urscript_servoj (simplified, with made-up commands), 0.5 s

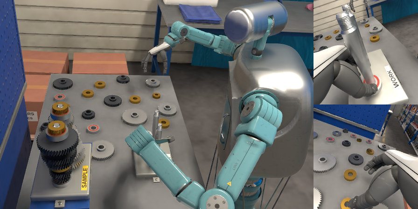R joints 26 67 -4 123 80 -68 32, 471 -282 134, -7 42 -91, 98 17 0, 75, tips 15 2 125, 21 92 126, 4 92 125. L joints 40 54 -25 113 100 -84 -17, 395 208 71, -38 -18 -91, -42 91 0, 18, tips 15 -24 124, 15 -70 125, 7 -43 74. Torso joints 221. Base. Camera 349 1076 879, 6 -82 -57, -99 -14 10
right: servoj([0.4589, 1.1625, -0.0647, 2.1383, 1.4042, -1.1888, 0.5591])
right: rq_move(56)
right: set_thumb([0.015, 0.002, 0.125])
right: set_index([0.021, 0.092, 0.126])
right: set_middle([0.004, 0.092, 0.125])
left: servoj([0.6914, 0.9401, -0.4327, 1.9795, 1.7367, -1.4645, -0.2953])
left: rq_move(208)
left: set_thumb([0.015, -0.024, 0.124])
left: set_index([0.015, -0.070, 0.125])
left: set_middle([0.007, -0.043, 0.074])
set_torso([0.221])
set_base([0.000, 0.000, 0.0000])

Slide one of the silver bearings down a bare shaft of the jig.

right: servoj([0.4618, 1.1609, -0.0677, 2.1367, 1.4032, -1.1898, 0.5587])
right: rq_move(55)
right: set_middle([0.004, 0.091, 0.125])
left: servoj([0.6683, 0.9342, -0.4404, 1.9658, 1.7195, -1.4487, -0.3214])
left: rq_move(211)
left: set_thumb([0.015, -0.026, 0.124])
left: set_index([0.016, -0.070, 0.125])
left: set_middle([0.006, -0.043, 0.074])
set_base([0.000, 0.000, -0.0003])
